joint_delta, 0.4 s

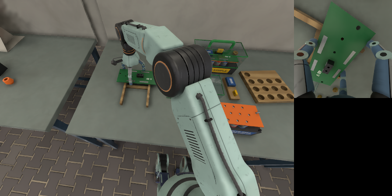R joints -34 45 55 -7 71 35, 519 361 885, 0 -1 -100, 100 3 0, 128, tips 0 -76 147, 61 35 148, -60 35 148. Torso joints 183. Base. Camera 45 218 1416, 50 6 -86, 12 -99 0

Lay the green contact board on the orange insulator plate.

R498449461502589492485t500511503i497492501m502492501
